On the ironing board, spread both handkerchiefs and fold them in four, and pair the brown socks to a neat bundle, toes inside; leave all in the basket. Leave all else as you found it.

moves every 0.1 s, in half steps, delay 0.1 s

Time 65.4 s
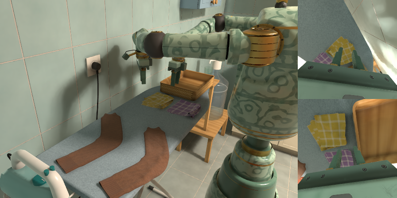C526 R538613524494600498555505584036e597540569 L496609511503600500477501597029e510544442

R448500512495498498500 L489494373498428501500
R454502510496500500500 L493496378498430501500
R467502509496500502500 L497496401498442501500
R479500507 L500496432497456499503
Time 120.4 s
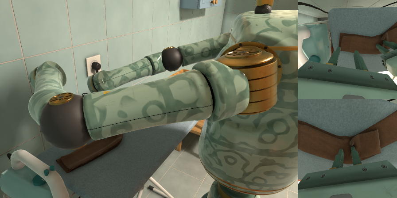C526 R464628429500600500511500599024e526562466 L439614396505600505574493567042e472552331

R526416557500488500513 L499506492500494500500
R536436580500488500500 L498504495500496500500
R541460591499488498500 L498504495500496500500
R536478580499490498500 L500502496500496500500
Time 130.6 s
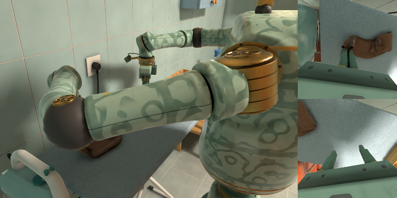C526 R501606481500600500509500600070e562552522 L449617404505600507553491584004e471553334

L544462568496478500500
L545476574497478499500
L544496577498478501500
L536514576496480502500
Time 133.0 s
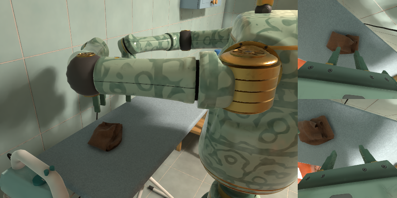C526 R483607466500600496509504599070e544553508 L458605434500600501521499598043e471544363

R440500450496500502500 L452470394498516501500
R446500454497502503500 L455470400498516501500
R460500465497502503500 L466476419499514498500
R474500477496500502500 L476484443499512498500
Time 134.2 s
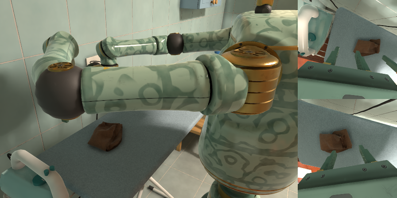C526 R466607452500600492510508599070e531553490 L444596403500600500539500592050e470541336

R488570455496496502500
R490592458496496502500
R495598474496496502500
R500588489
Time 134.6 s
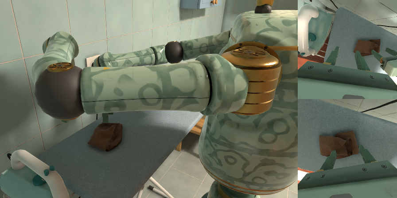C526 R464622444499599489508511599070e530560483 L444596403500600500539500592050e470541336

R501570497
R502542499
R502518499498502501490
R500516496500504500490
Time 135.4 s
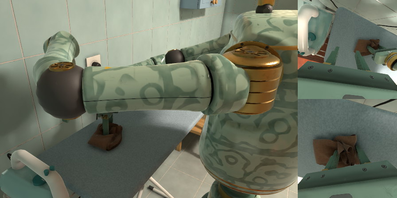C526 R464633441498599487511513599049e531568477 L444596403500600500539500592050e470541336

R499516487502506499490
R500516489502506499490
R500514489502506499490
R499516494504504498490
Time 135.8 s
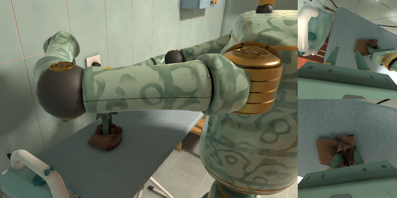C526 R464633439498599486514514598030e530568476 L444596403500600500539500592050e470541336

R499516498504502498490
R502516504504500498490
R500518504504500498490
R501518506504500498491
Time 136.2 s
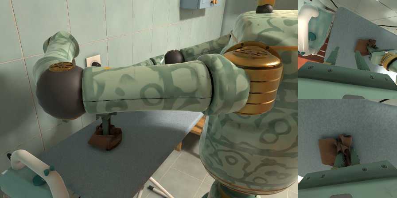C526 R464633437498599487515514598017e530567475 L444596403500600500539500592050e470541336

R501518508504500498491
R501518508502502499492
R501518508504502498493
R501518508504500500493
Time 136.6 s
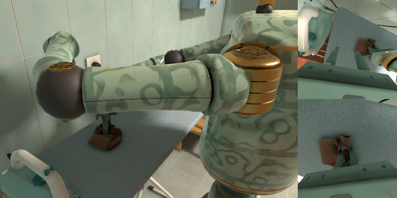C526 R464633437499599486515514598014e530567474 L444596403500600500539500592050e470541336

hold
hold
hold
R501518508504502498500
hold
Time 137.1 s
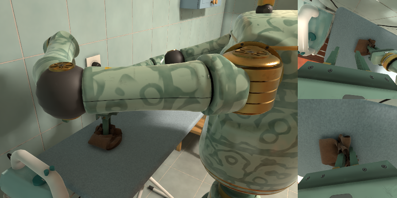C526 R464633437498599487515514598014e530567475 L444596403500600500539500592050e470541336

hold
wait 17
R501484508
R502446510
R501410506
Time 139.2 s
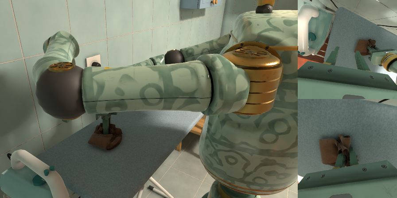C526 R464631438498599488515513598013e530567476 L444596403500600500539500592050e470541336

R503386503
R508376503500498500500
R514378511499494498500
R530390528499486498500
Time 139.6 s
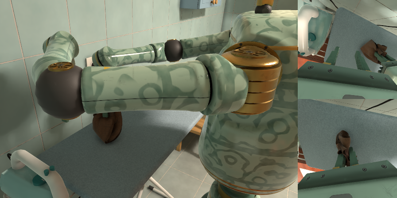C526 R464610439498599489515512598013e529557482 L444596403500600500539500592050e470541336

R548406548500476500500
R567432566501472502500
R581460577503472501500
R588482583502472499500
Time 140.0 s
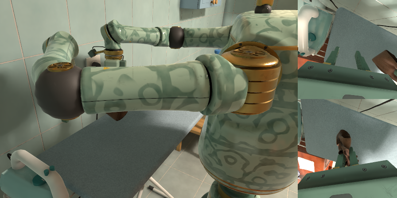C526 R473591449498599489500511599013e534547496 L444596403500600500539500592050e470541336

R589494585502470499500
R589500585502470499500
R589500585502470499500
R589500585502470499500e592510562
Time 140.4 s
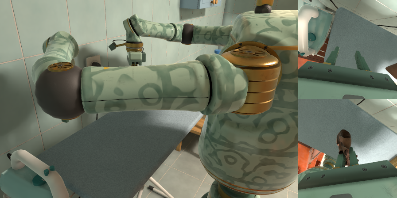C526 R491589467499599490480510598013e550547515 L444596403500600500539500592050e470541336

R590500587504470500500e597512555
R591500586504470500500e600508547
R591500584504470498500
R589500585504470498500
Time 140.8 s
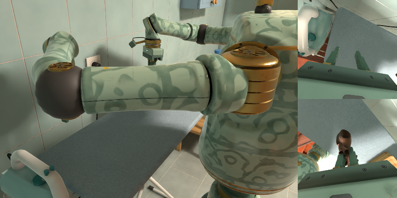C526 R509589485499600492461507592013e571549527 L444596403500600500539500592050e470541336

R590500587504470500500
R590500587504470500500
R591498584504470500500
R591498584504470498500
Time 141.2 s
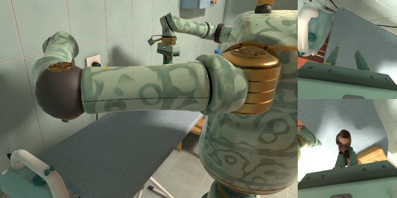C526 R527589504500600495443504582013e594548533 L444596403500600500539500592050e470541336

R589500585504472498500
R587500586504472500500
R587500586504472500500
R589498585504470500500
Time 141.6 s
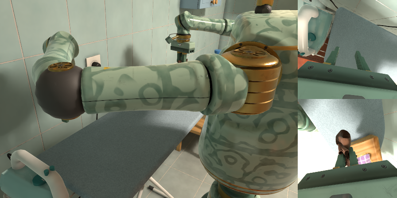C526 R546589522500600497427502569013e618542531 L444596403500600500539500592050e470541336

R581504577504472500500
R550540548503482501500
R517580519
R491596509
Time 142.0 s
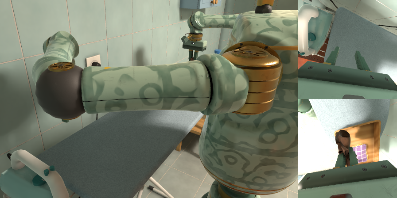C526 R561593537500600499417500555013e633534526 L444596403500600500539500592050e470541336

R478594514502498499500
R464586523
R452580530
R447574533
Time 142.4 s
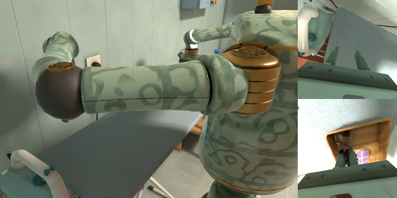C526 R557613541501600500416501555013e627540529 L444596403500600500539500592050e470541336

R449566532
R461550524
R470536516501498502522
R475518513
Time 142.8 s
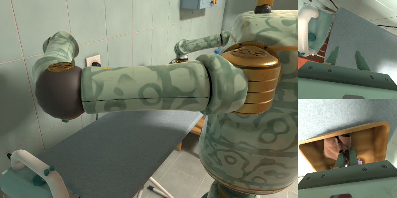C526 R547627547501600500416501555013e615551531 L444596403500600500539500592050e470541336

R479504512501498502528
R484498509
R488496508502500499510
R490496507
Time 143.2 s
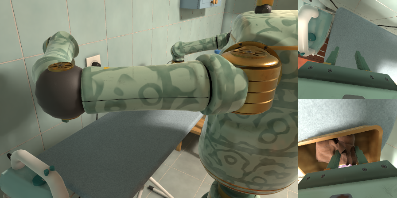C526 R543629550500600500416500554045e611554531 L444596403500600500539500592050e470541336

R491496504
R495498502500500500497
R498498501
hold
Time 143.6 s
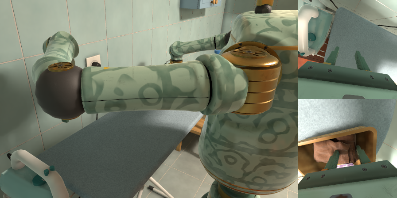C526 R541629551500600500416500554052e609555531 L444596403500600500539500592050e470541336

hold
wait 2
R500500500501500502503
hold
R502498499500500500497
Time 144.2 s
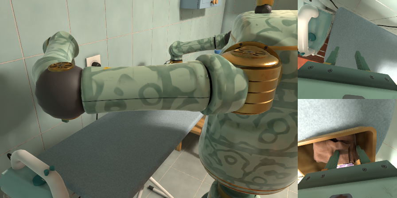C526 R541629551500600500416500554055e609555531 L444596403500600500539500592050e470541336

hold
hold
R500500500
hold
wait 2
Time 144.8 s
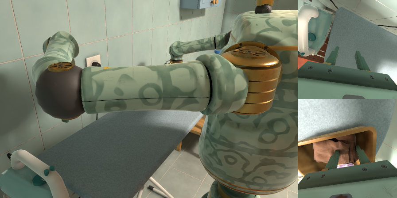C526 R541629551500600500416500554052e609555531 L444596403500600500539500592050e470541336

R499460498500500500503
R500422496
R503400483
R505400467
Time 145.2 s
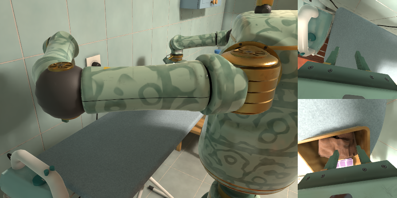C526 R541618550500600500416500554055e610552532 L444596403500600500539500592050e470541336

R508410444
R510428421498502501507
R514444404
R514454395499500498506
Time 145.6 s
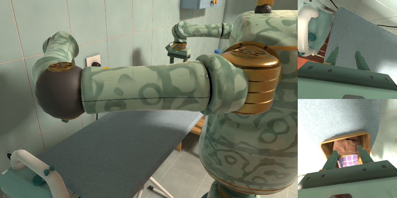C526 R543601537499600501416499554062e615545532 L444596403500600500539500592050e470541336

R513458393
R511460394497500499506
R512460396
R513462402497500499506
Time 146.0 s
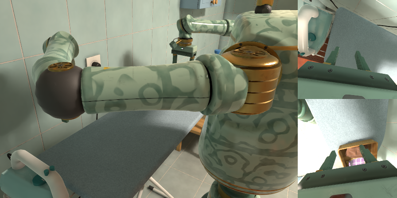C526 R546592515500600501416499554074e617543532 L444596403500600500539500592050e470541336

R510472425
R506482451
R503490472 L500500500
R502494484
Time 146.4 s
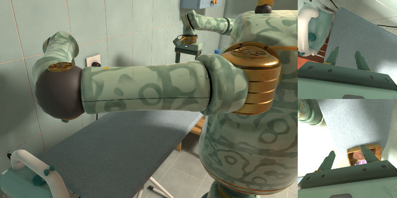C526 R547586502500600501416500554080e613542532 L444596403500600500539500592050e470541336

hold
hold
R501500497
hold
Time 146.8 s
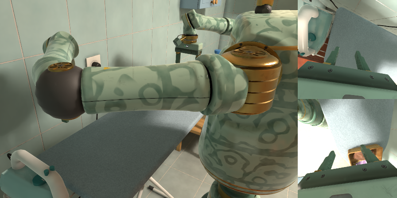C526 R548586500500600500416500554080e612543533 L444596403500600500539500592050e470541336

hold
hold
hold
hold
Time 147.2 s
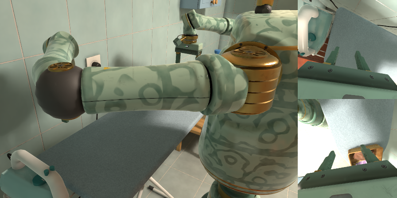C526 R548586500500600500416500554080e612543533 L444596403500600500539500592050e470541336

hold
hold
hold
hold
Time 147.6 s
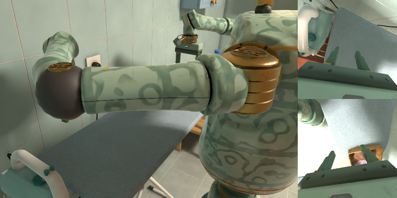C526 R548586500500600500416500554080e612543533 L444596403500600500539500592050e470541336

done
